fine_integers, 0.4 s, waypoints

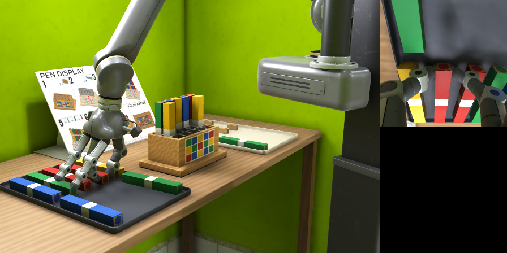R 422 445 33, 11 10 -99, -40 92 5, 26, tips 0 -26 176, 30 125 157, 0 23 178, -30 121 160. Base. Camera -644 863 433, 82 -53 -24, -54 -84 0
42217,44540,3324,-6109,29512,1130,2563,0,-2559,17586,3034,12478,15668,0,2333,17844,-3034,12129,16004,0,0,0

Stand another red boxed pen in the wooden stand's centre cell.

42388,44647,6199,-6109,29511,1132,926,0,-2142,17500,3034,11633,16356,0,1722,17656,-3034,11571,16415,0,-1,0
